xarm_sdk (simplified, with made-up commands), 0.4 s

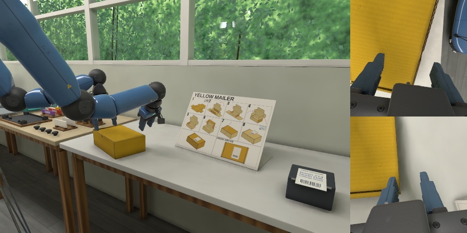R 633 -147 123, 25 55 -80, 97 -14 20, 38. L 513 -5 126, 11 -2 -99, -97 21 -11, 78. Base. Camera -89 -871 405, 78 59 -23, 61 -79 1
right.set_servo_cartesian([633.0, -146.6, 123.0, 165.7, -34.4, 90.0])
right.set_gripper_position(345)
left.set_servo_cartesian([512.7, -5.0, 125.7, -173.7, 0.1, -102.2])
left.set_gripper_position(707)
base.move(0.0, 0.0, 0.0)

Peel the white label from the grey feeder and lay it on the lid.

right.set_servo_cartesian([604.8, -185.0, 126.0, 151.2, -30.1, 101.4])
left.set_servo_cartesian([513.0, -5.1, 125.7, -173.7, 0.1, -102.2])
base.move(0.1, 0.0, 0.0)
